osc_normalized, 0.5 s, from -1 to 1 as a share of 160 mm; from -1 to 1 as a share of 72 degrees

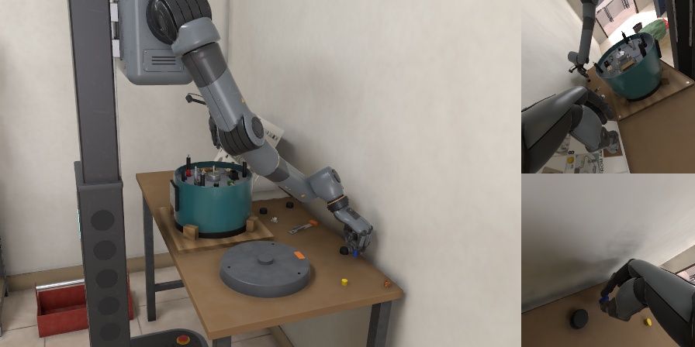R 564 -274 34, 1 0 -100, 57 -82 1, 0, tips 15 36 123, 24 56 124, 6 44 66, -13 41 59. L 332 330 203, 0 0 -100, -17 99 0, 22, tips 17 -28 123, 25 -66 124, 6 -66 124, -13 -41 67. Base. Camera -178 -1300 682, 37 87 -33, 93 -37 5

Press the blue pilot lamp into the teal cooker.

[-0.161, 0.136, 0.404, -0.003, 0.003, 0.195, 1.00, 0.000, 0.000, 0.000, 0.000, 0.000, 0.000, 0.000, 0.007, -0.009, -0.001, 0.005, -0.011, 0.000, 0.000, 0.000, 0.000, 0.000, 0.000, 0.53, 0.000, 0.000, 0.000, 0.000, 0.000, 0.000, 0.000, 0.000, 0.000, 0.000, 0.000, 0.000, 0.000, 0.000, 0.000]
